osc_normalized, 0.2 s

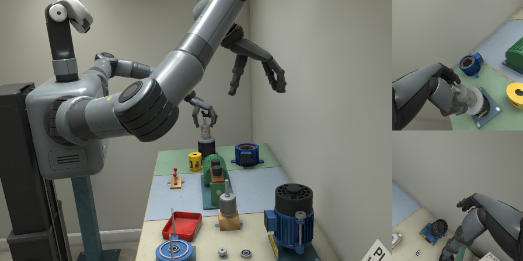R 542 -180 478, 0 0 -100, 100 0 0, 96, tips 17 -13 122, 29 106 123, 6 107 125, -18 107 121. L 524 566 176, 1 -2 -100, -97 24 -1, 50, tips 17 -14 123, 27 -80 125, 6 -80 124, -13 -40 66. Camera 260 -1090 668, 13 95 -30, 99 -15 -7

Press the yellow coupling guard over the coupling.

[0.000, 0.000, 0.000, 0.000, 0.000, 0.000, -1.00, 0.000, 0.000, 0.000, 0.000, 0.000, 0.000, 0.000, 0.000, 0.000, 0.000, 0.000, 0.000, -0.026, -0.041, 0.162, 0.012, 0.005, -0.078, -0.54, 0.000, 0.055, 0.000, 0.001, -0.056, 0.000, 0.000, -0.056, 0.000, 0.000, 0.000, 0.000]
